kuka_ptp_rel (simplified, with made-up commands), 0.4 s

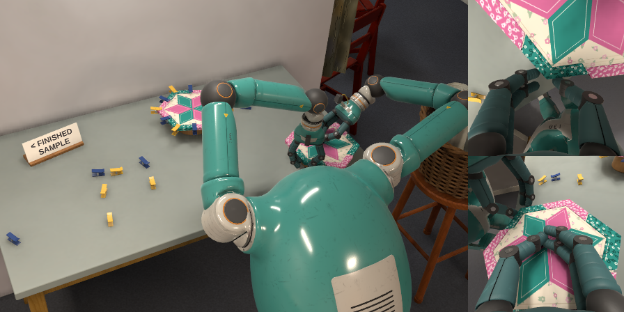R joints 127 113 -108 115 157 -64 7, 401 -255 887, -7 82 -57, 99 -1 -13, 0, tips 0 -6 145, 12 5 146, -12 1 145. L joints 150 19 -91 95 -62 74 -28, 336 -155 871, 0 1 -100, -64 -77 0, 20, tips 0 19 146, 12 -18 147, -12 -18 147. Torso joints 325. Base. Camera -828 736 2182, 65 -36 -67, -45 -89 5

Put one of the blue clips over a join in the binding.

R: PTP_REL {A1 0.75, A2 0.72, A3 1.63, A4 0.14, A5 -0.17, A6 -1.37, A7 2.08}
R: SET_middle({middle_x 0.0, middle_y 1.1, middle_z 0.0})
L: PTP_REL {A1 0.12, A2 0.75, A3 0.08, A4 1.44, A5 -0.09, A6 -0.26, A7 0.68}
L: GRIP(20.1)
